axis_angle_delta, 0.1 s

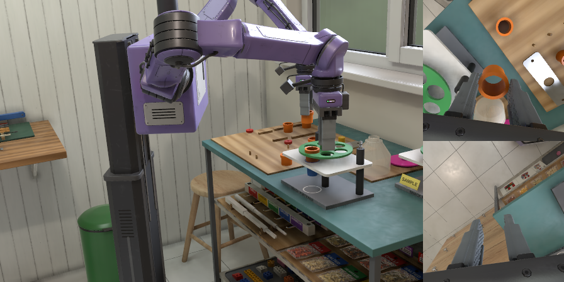R 455 -355 266, 0 -1 -100, -6 100 -1, 32. L 451 170 212, 0 1 -100, 32 95 1, 42. Base. Camera 324 -1486 634, -11 95 -30, 99 10 -7

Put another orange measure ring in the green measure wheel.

right position: 0.0 0.0 0.0; rotation: 0.99 0.09 0.05 0.1
left position: 3.0 -5.8 2.1; rotation: -0.22 -0.06 0.97 3.1; gripper: 3.2
base: 0.0 0.0 0.0
